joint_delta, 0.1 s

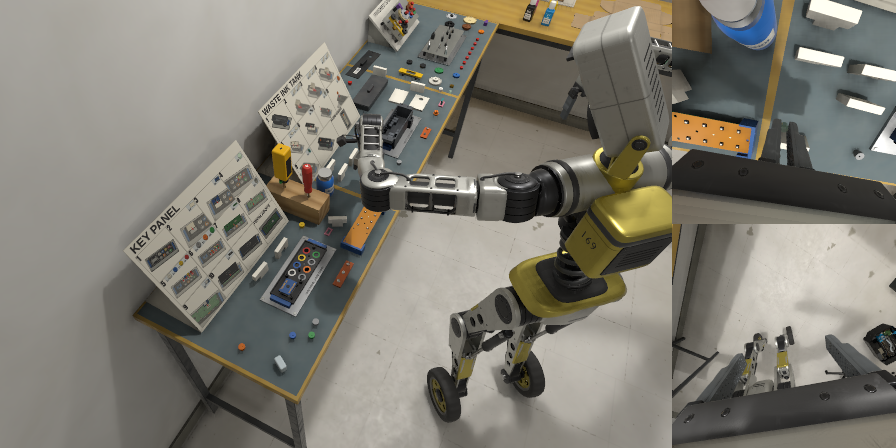R joints 114 54 -93 118 -69 98 -114, 360 -200 1132, 0 0 -100, 0 -100 0, 110. L joints 69 65 -79 84 82 -81 67, 462 407 914, 0 -1 -100, 74 -67 1, 10. Torso joints 461. Base. Camera -487 790 1960, 59 -18 -78, -27 -96 2

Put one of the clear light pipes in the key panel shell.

L487583511545517505464497 B500500500
